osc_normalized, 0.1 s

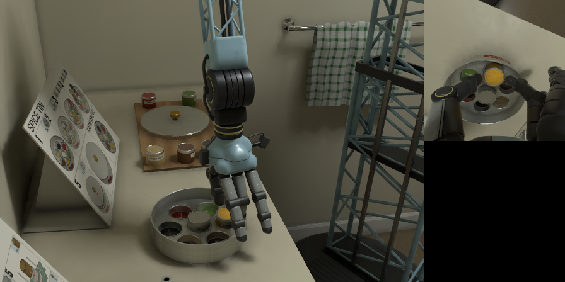R 642 29 65, 1 5 -100, 20 98 5, 50, tips 0 -38 176, 30 113 166, 0 35 178, -30 113 166. Camera 1235 704 711, -55 -69 -47, -78 62 2

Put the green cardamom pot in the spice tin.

[-0.018, -0.025, 0.112, 0.000, 0.000, 0.000, 0.30, 0.000, 0.010, 0.000, 0.000, 0.033, -0.026, 0.000, 0.000, 0.000, 0.000, 0.032, -0.025]
